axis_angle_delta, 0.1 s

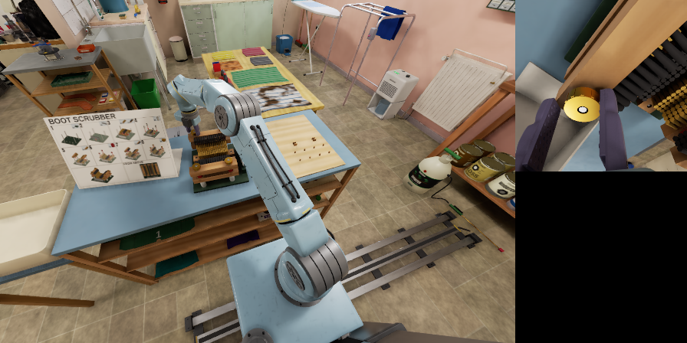R 699 213 147, 0 0 -100, -69 -73 0, 39. Base. Head -19 52. Camera 12 160 666, 59 -20 -78, -32 -95 0

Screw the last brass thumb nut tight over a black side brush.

position: 0.1 0.2 0.0; rotation: 0.53 -0.24 0.81 0.1; gripper: 0.0
base: 0.0 0.0 0.0
